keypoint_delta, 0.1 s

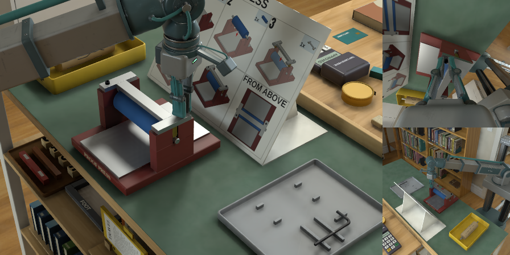R -14 688 977, 0 100 1, -48 1 -88, 9. Base. Camera 832, 0 60 80, 100 0 0

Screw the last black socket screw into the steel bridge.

R500500500505500481495500515
